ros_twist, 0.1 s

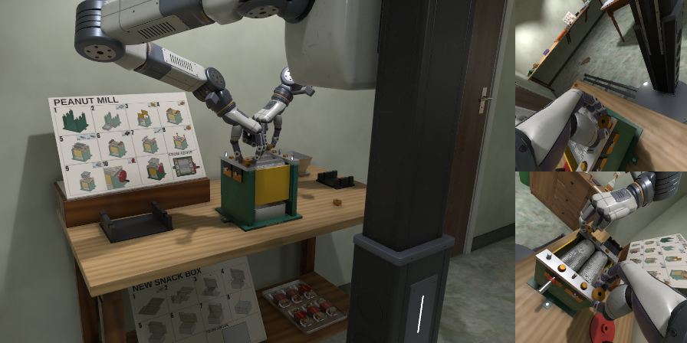R 480 -83 980, -1 0 -100, -10 99 0, 20, tips 14 28 124, 24 63 125, 6 64 125, -10 42 56, -22 42 51. L 357 70 981, 0 -1 -100, 53 85 0, 19, tips 14 -30 124, 24 -65 126, 6 -64 125, -10 -42 56, -22 -41 51. Base. Camera -586 644 1261, 81 -52 -28, -54 -84 1

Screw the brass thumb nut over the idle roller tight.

right_twist: {linear: {x: -0.006, y: 0.009, z: -0.009}, angular: {x: 0.02, y: 0.02, z: -1.41}}
right_gripper: {position: 0.005}
right_thumb: {thumb_x: 0.000, thumb_y: 0.000, thumb_z: 0.000}
right_index: {index_x: 0.000, index_y: 0.000, index_z: 0.000}
right_middle: {middle_x: 0.000, middle_y: 0.000, middle_z: 0.000}
right_ring: {ring_x: 0.000, ring_y: 0.000, ring_z: 0.000}
right_little: {little_x: 0.000, little_y: 0.000, little_z: 0.000}
left_twist: {linear: {x: -0.012, y: 0.002, z: 0.009}, angular: {x: -0.03, y: 0.05, z: -1.27}}
left_gripper: {position: 0.005}
left_thumb: {thumb_x: 0.000, thumb_y: 0.000, thumb_z: 0.000}
left_index: {index_x: 0.000, index_y: 0.000, index_z: 0.000}
left_middle: {middle_x: 0.000, middle_y: 0.000, middle_z: 0.000}
left_ring: {ring_x: 0.000, ring_y: 0.000, ring_z: 0.000}
left_little: {little_x: 0.000, little_y: 0.000, little_z: 0.000}
cmd_vel: {linear: {x: 0.000, y: 0.000}, angular: {z: 0.00}}
